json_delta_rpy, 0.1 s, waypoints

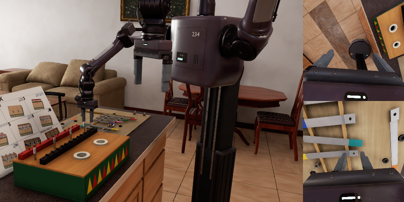R 272 -621 48, 0 0 -100, 54 -84 0, 38. L 477 186 411, 0 0 -100, 0 -100 0, 110. Base. Camera 961 778 548, -62 -75 -24, -78 63 5

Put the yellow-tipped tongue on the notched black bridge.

{"right": {"position": {"x": -0.4, "y": -0.1, "z": -14.4}, "rotation": {"roll": -0.1, "pitch": -0.2, "yaw": -0.1}}, "left": {"position": {"x": 0.2, "y": 0.0, "z": -0.1}, "rotation": {"roll": -0.1, "pitch": 0.0, "yaw": 0.0}}, "base": {"forward": 0.2, "left": 0.1, "turn_left": 0.0}}
